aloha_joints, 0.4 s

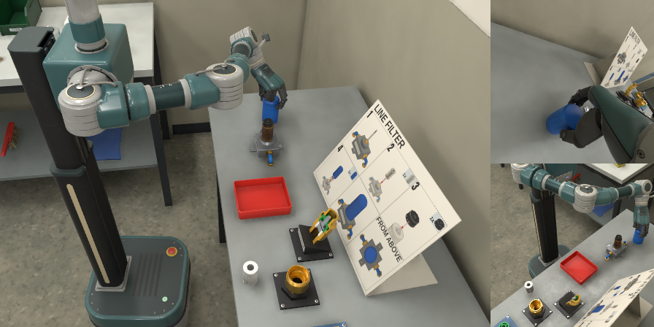R joints 87 -19 -99 65 -121 100 -61, 521 233 84, 0 0 -100, 83 -57 0, 48, tips 16 15 125, 24 78 125, 6 78 125, -10 43 56, -22 41 51. Torso joints 727. Base. Camera 425 -957 968, 1 71 -70, 100 0 1
[1.517, -0.335, -1.730, 1.138, -2.120, 1.742, -1.071, 0.50, 0.016, 0.015, 0.125, 0.024, 0.078, 0.125, 0.006, 0.078, 0.125, -0.010, 0.043, 0.056, -0.022, 0.041, 0.051, 0.727, 0.000, 0.000, 0.000]

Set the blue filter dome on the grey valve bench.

[1.457, -0.329, -1.685, 1.133, -2.203, 1.769, -1.090, 0.36, 0.016, 0.025, 0.124, 0.023, 0.073, 0.125, 0.006, 0.073, 0.124, -0.010, 0.043, 0.056, -0.021, 0.041, 0.051, 0.727, 0.000, 0.000, 0.000]
